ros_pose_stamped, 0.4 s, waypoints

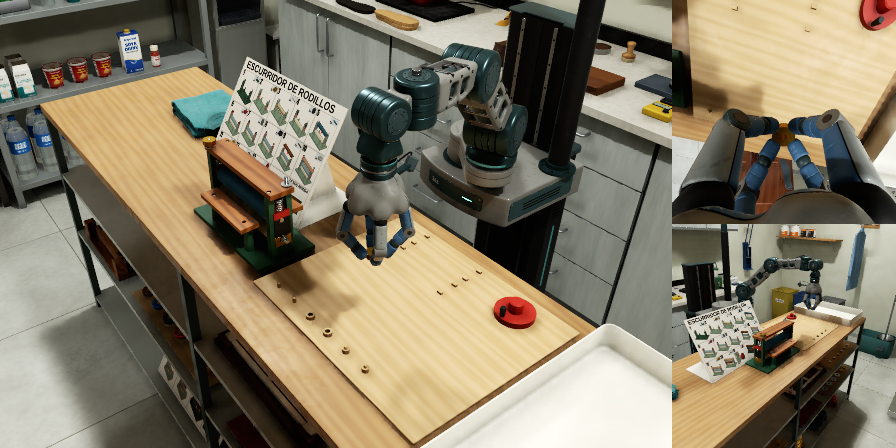R 613 277 187, 0 -1 -100, 51 86 -1, 23, tips 0 -22 156, 21 0 155, 0 20 155, -21 0 156. Base. Camera 1209 986 875, -48 -67 -56, -81 59 0
pose: {position: {x: 0.6126, y: 0.2771, z: 0.1868}, orientation: {x: 0.267, y: 0.964, z: -0.006, w: 0.003}}
gripper: {position: 0.0232}
thumb: {thumb_x: 0.0000, thumb_y: -0.0219, thumb_z: 0.1556}
index: {index_x: 0.0210, index_y: 0.0000, index_z: 0.1555}
middle: {middle_x: 0.0000, middle_y: 0.0203, middle_z: 0.1552}
ring: {ring_x: -0.0210, ring_y: 0.0000, ring_z: 0.1558}
base: {forward: 0.0000, left: 0.0000, turn_left: 0.000}

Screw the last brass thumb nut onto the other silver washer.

pose: {position: {x: 0.6369, y: 0.1746, z: 0.2090}, orientation: {x: -0.051, y: 0.999, z: -0.004, w: 0.000}}
gripper: {position: 0.0083}
thumb: {thumb_x: 0.0000, thumb_y: -0.0158, thumb_z: 0.1525}
index: {index_x: 0.0097, index_y: 0.0000, index_z: 0.1504}
middle: {middle_x: 0.0000, middle_y: 0.0099, middle_z: 0.1505}
ring: {ring_x: -0.0099, ring_y: 0.0000, ring_z: 0.1505}
